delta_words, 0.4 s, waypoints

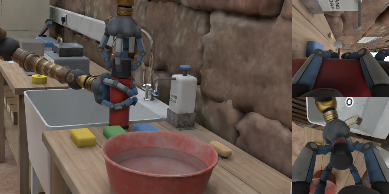R -72 286 1526, -1 100 -1, 99 1 -14, 66, tips 0 -41 178, 44 1 178, 0 45 178, -41 1 179. L -23 394 1493, 81 5 -58, 44 -70 56, 16, tips 0 18 171, 19 0 171, -1 -18 171, -16 0 171. Camera 1387, 2 25 97, 100 -7 0

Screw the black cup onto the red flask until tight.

R left 1 down 2 tipaway 0 close 15t500513495i479503493m501479493r521499492 L right 1 up 2 tipaway 1 tipleft 1 close 15t498489494i486488493m516516492r509514495
